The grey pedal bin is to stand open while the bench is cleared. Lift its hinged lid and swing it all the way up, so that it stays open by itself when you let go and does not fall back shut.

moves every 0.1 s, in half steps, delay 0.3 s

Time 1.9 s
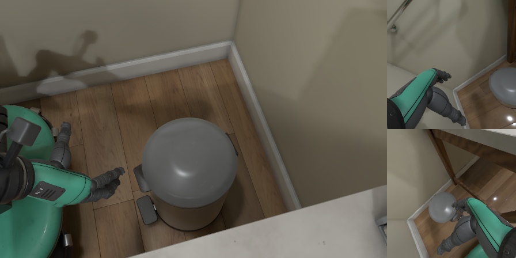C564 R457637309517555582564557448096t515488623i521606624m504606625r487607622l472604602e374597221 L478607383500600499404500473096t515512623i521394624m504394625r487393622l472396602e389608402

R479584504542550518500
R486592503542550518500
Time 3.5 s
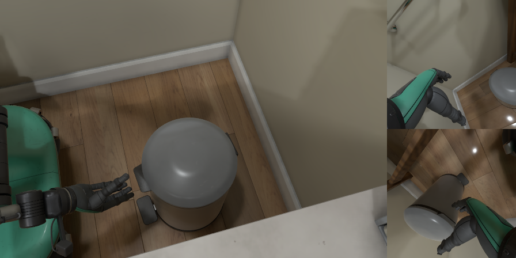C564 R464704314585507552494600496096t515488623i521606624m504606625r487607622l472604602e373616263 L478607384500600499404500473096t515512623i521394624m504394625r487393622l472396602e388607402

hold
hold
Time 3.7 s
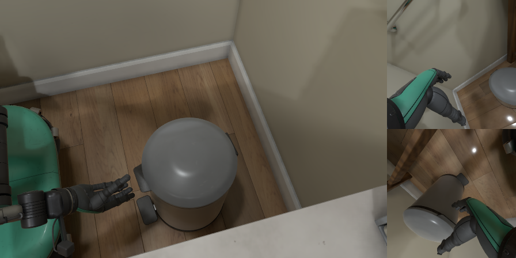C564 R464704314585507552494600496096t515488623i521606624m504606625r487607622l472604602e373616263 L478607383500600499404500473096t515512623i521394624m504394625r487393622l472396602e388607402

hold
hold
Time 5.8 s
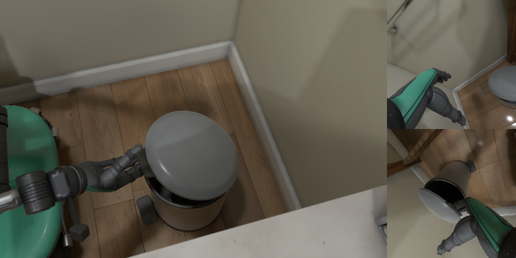C564 R477666322578499563501600501096t515488623i521607624m504607625r487607622l472604602e368614257 L478607383500600499404500473096t515512623i521394624m504394625r487393622l472396602e389607402

R563418526504494495500i499497501e550512510
R568428528502496494500e560514518
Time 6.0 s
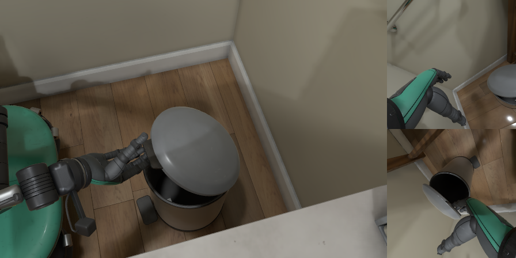C564 R481659323577497564502600502096t515488623i522607624m504607625r487607622l472604602e371614256 L478607383500600499404500473096t515512623i521394624m504394625r487393622l472396602e389607402

R574434531e567514526
R579440533503498497500
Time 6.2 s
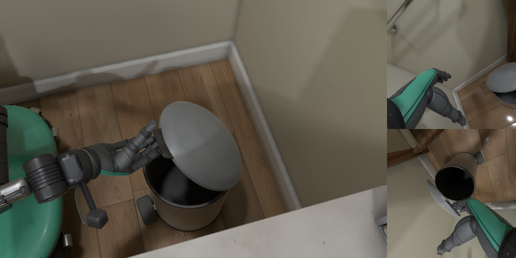C564 R487651326575495566503600503096t515488623i521605624m504607625r487607622l472604602e376615257 L478607383500600499404500473096t515512623i521394624m504394625r487393622l472396602e388607402

R583448535
R587456536
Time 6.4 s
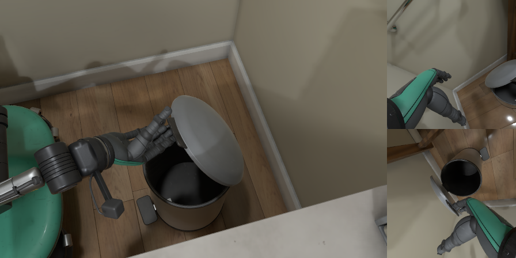C564 R494644329575494566505600504096t515488623i521605625m504607625r487607622l472604602e382617259 L478607383500600499404500473096t515512623i521394624m504394625r487393622l472396602e388607402

R589464537501502498500i501500500
R585472535501504498500i501501500e581490545
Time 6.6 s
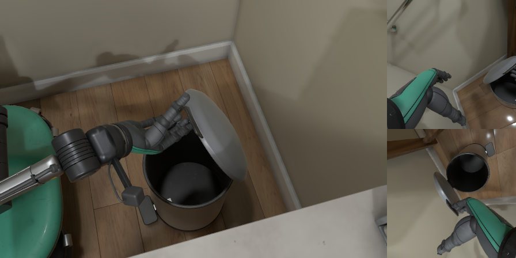C564 R503638333574493567505600505096t515488623i521604625m504607625r487607622l472604602e391618263 L478607383500600499404500473096t515512623i521394624m504394625r487393622l472396602e388607402

R579480533500504500500e574486540
R566488528i500502499e563484535
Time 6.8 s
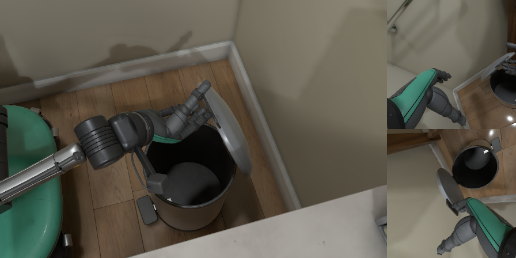C564 R512634337574492567506600505096t515488623i521604625m504607625r487607622l472604602e399617268 L478607383500600499404500473096t515512623i521394624m504394625r487393622l472396602e389607402

R554494522500502500500e550484530
R537498515500502500500e535488521
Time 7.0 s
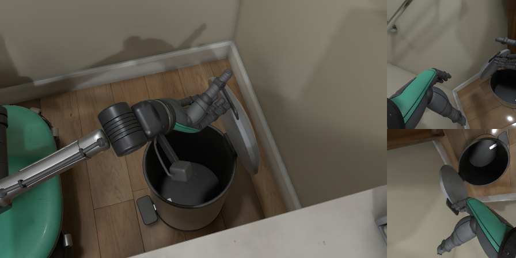C564 R521632340575492565506600505096t515488623i521605625m504607625r487607622l472604602e407616272 L478607384500600499404500473096t515512623i521394624m504394625r487393622l472396602e389607402

R526498511e524490516
R517500507499502502500e515494511
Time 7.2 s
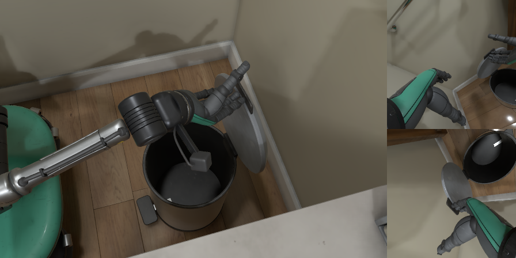C564 R527632343576492565506600505096t515488623i521605624m504607625r487607622l472604602e412614275 L478607384500600499404500473096t515512623i521394624m504394625r487393622l472396602e389607402

R509500504
R504500502
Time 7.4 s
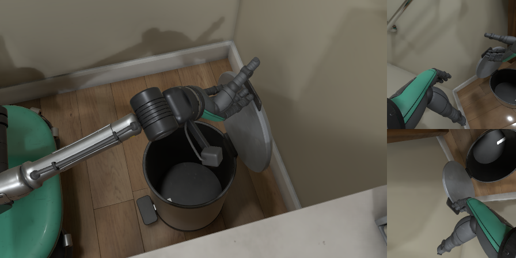C564 R529632344576492565506600505096t515488623i521606624m504607625r487607622l472604602e415613277 L478607383500600499404500473096t515512623i521394624m504394625r487393622l472396602e389607402

hold
hold
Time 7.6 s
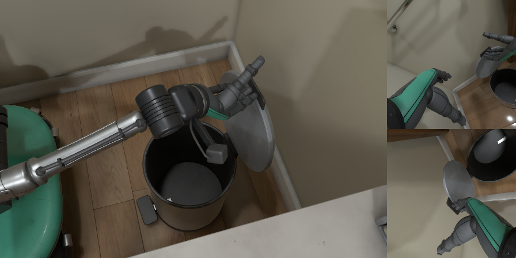C564 R531632345576492564506600505096t515488623i521606624m504607625r487607622l472604602e416613278 L478607384500600499404500473096t515512623i521394624m504394625r487393622l472396602e389607402

hold
R480498492
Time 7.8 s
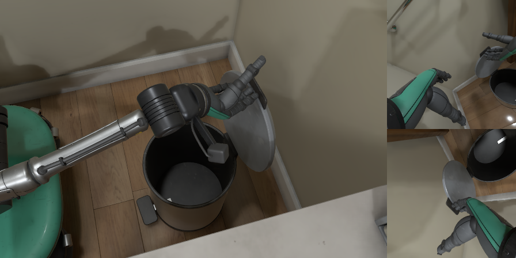C564 R531632345576492564506600505096t515488623i521606624m504607625r487607622l472604602e417613278 L478607384500600499404500473096t515512623i521394624m504394625r487393622l472396602e389607402

R456496482
R430496471
R417492465e420522462
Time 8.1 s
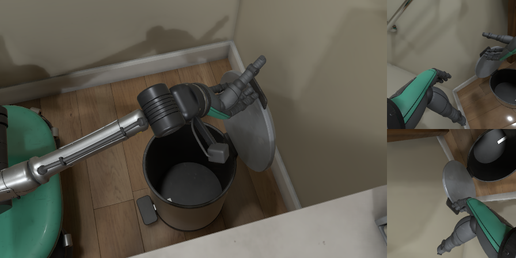C564 R531631345576492564506600505096t515488623i521606624m504607625r487607622l472604602e415613278 L478607384500600499404500473096t515512623i521394624m504394625r487393622l472396602e389607402

R408494461e413516455
R410492462e412510457
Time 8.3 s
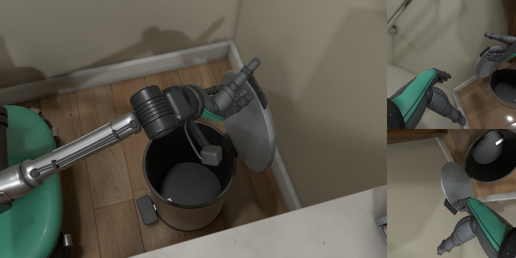C564 R525631342576493564506600505096t515488623i521606624m504607625r487607622l472604602e409616275 L478607384500600499404500473096t515512623i521394624m504394625r487393622l472396602e389607402

R417494465e418504462
R428494470e430500466
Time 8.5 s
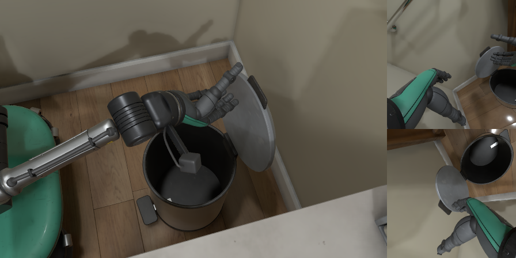C564 R516631338576493564505600505096t515488623i521606624m504607625r487607622l472604602e400617270 L478607383500600499404500473096t515512623i521394624m504394625r487393622l472396602e389607402

R447496476e446498473
R465496485e464496483
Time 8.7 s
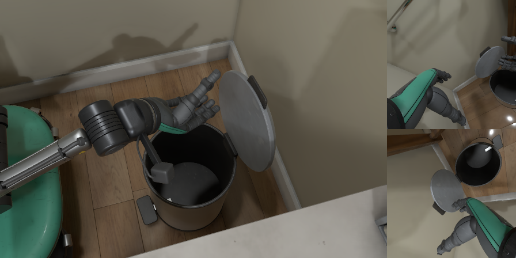C564 R507630334576493564505600505096t515488623i521606624m504607625r487607622l472604602e391618267 L478607383500600499404500473096t515512623i521394624m504394625r487393622l472396602e389607402

R483498493e482498492
R494498498e493498497
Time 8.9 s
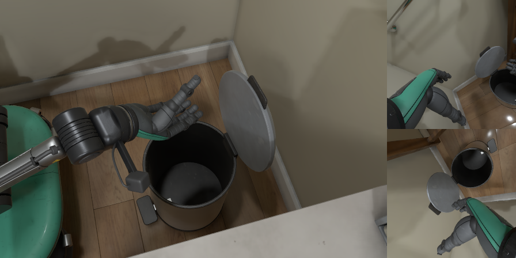C564 R500629331576493564505600505096t515488623i521606624m504607625r487607622l472604602e385618264 L478607383500600499404500473096t515512623i521394624m504394625r487393622l472396602e389607402

Re498500499
hold
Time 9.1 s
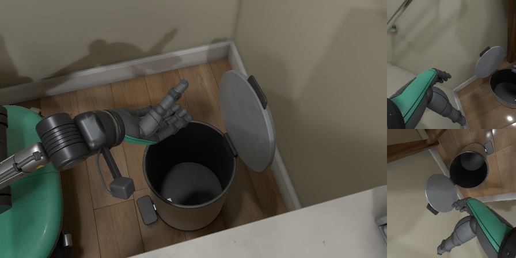C564 R497629330576493564505600505096t515488623i521606624m504607625r487607622l472604602e383617263 L478607383500600499404500473096t515512623i521394624m504394625r487393622l472396602e389607402

hold
hold
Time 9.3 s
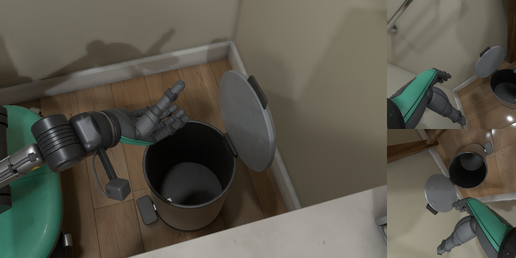C564 R496629330576492564506600505096t515488623i521606624m504607625r487607622l472604602e383617263 L478607383500600499404500473096t515512623i521394624m504394625r487393622l472396602e388607402

hold
hold
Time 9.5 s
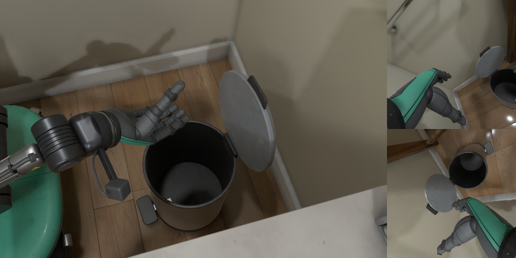C564 R496629330576492564506600505096t515488623i521606624m504607625r487607622l472604602e383617263 L478607383500600499404500473096t515512623i521394624m504394625r487393622l472396602e388607402

hold
hold
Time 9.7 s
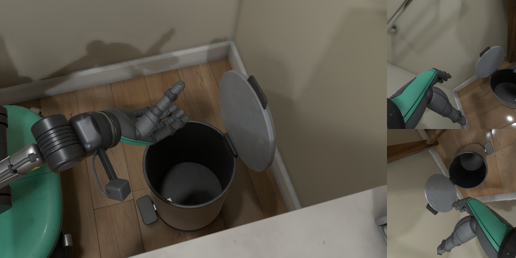C564 R496629330576492564506600505096t515488623i521606624m504607625r487607622l472604602e383617263 L478607383500600499404500473096t515512623i521394624m504394625r487393622l472396602e388607402

hold
hold
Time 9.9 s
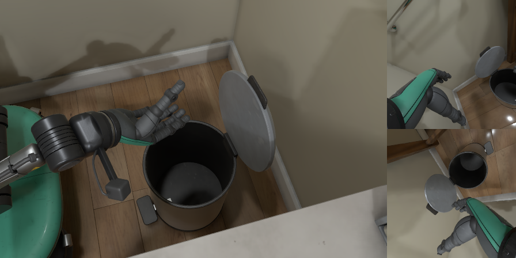C564 R496629330576492564506600505096t515488623i521606624m504607625r487607622l472604602e383617263 L478607383500600499404500473096t515512623i521394624m504394625r487393622l472396602e388607402

done
